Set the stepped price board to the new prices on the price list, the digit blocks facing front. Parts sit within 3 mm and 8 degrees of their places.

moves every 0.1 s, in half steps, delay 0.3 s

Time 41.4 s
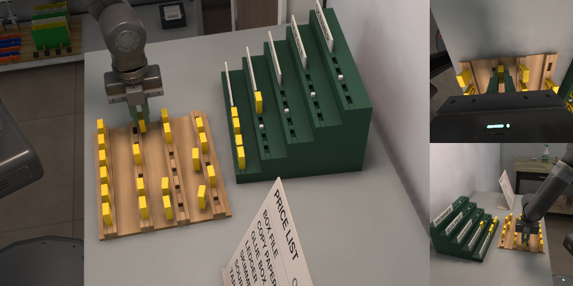C545 R446714481500600500599500517011e413569487

R509464499500506500500
R518464496500516500500
R528468493500540500500
R534470493500564500500
R541472493500580500500
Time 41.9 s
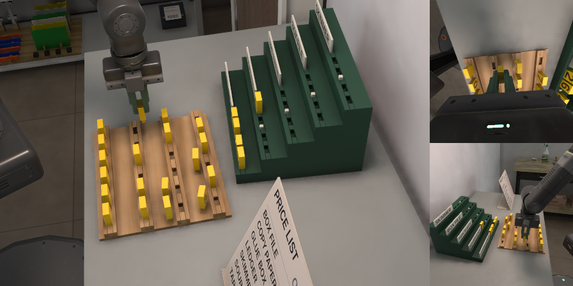C545 R448704481500600500599500513011e405564484

R547474491500590500500
R553478488500594500500
R556480490500596500500
R561480489500596500500
R561482487498596499500
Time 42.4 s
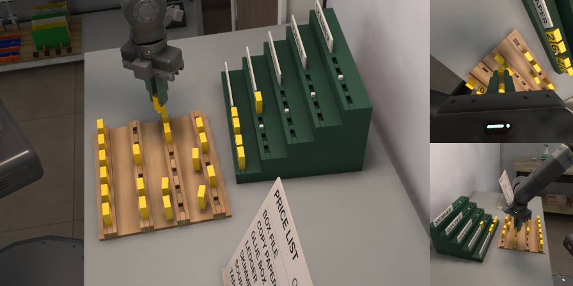C545 R459697479500600500584500446011e404563480

R563486488498596499500
R563488488501594498500
R563488490501594498500
R563490490500596500500
R561494489500596500500
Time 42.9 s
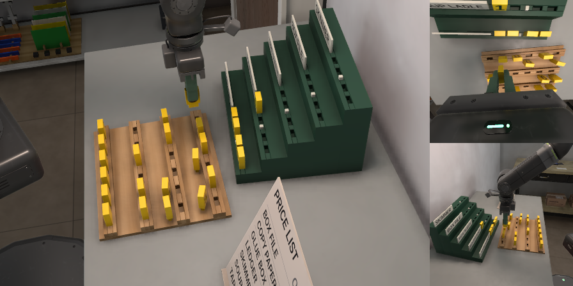C545 R477692475500600500509500400011e411567479

R558496490498596499500
R556498492498596499500
R551500492501594498500
R545504492501584498500
R539506496501572498500
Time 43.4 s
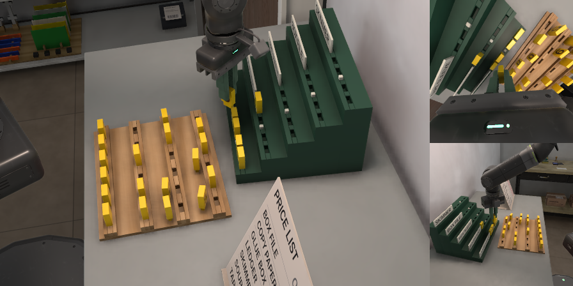C545 R494690472499600500426499432011e421573478

R534510499498548499500
R528514499498524499500
R517518499500510500500
R508518501
R502518501501500498500
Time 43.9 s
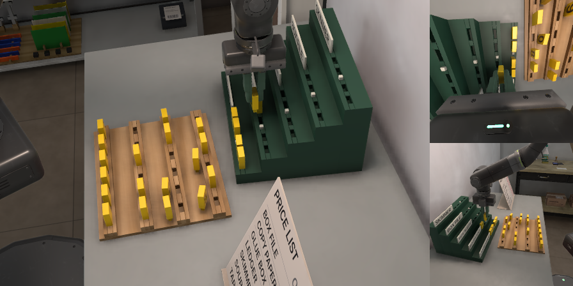C545 R506693471499600499401499490011e430581477

R499518502
R497510501
hold
hold
R498504499
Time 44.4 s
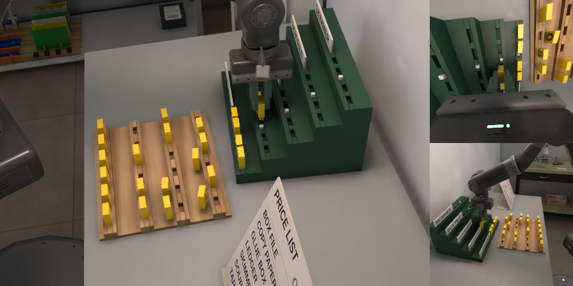C545 R509698471500600500400500492011e434585477

R498510499
R497516501
R497518501
R497516501
R498512499500500500515
hold
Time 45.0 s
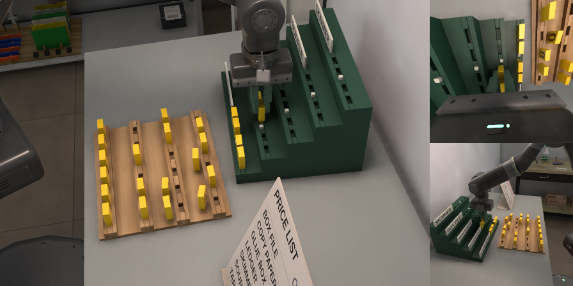C545 R509701471500600500400500492011e435586478

hold
hold
hold
hold
R497498501
